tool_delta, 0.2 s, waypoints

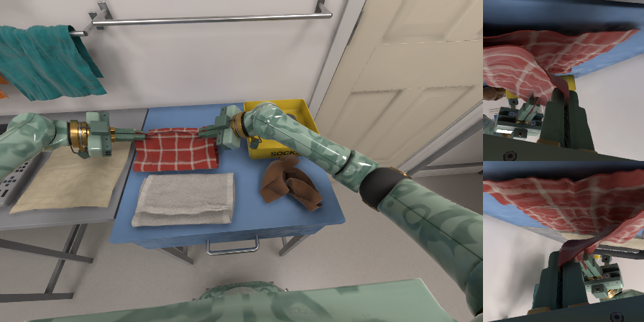R -113 406 387, -86 46 24, -9 33 -94, 2. L -305 410 379, 79 47 39, -26 -33 91, 2. Base. Head -5 55. Camera 1282, 0 82 57, 100 0 0

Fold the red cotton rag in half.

R518491507497505504498 L515509510502504497498 B500500500
